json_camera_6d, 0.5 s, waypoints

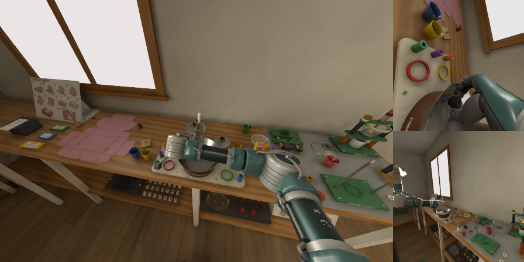R -52 97 658, 42 47 77, -54 -56 63, 30, tips 15 24 124, 24 69 125, 6 69 125, -10 40 66, -21 39 60. Base. Camera 606, 0 -75 -66
{"arm": {"position": [-0.052, 0.097, 0.658], "rotation": [-0.731, 0.682, -0.018, -0.536, -0.558, 0.633], "gripper": 0.030, "thumb": [0.015, 0.024, 0.124], "index": [0.024, 0.069, 0.125], "middle": [0.006, 0.069, 0.125], "ring": [-0.010, 0.040, 0.066], "little": [-0.021, 0.039, 0.060]}, "base": [0.000, 0.000, 0.000]}

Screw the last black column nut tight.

{"arm": {"position": [-0.050, 0.098, 0.658], "rotation": [-0.585, 0.796, -0.155, -0.742, -0.448, 0.499], "gripper": 0.030, "thumb": [0.015, 0.024, 0.124], "index": [0.024, 0.069, 0.125], "middle": [0.006, 0.069, 0.125], "ring": [-0.010, 0.040, 0.066], "little": [-0.021, 0.039, 0.059]}, "base": [0.000, 0.000, 0.000]}
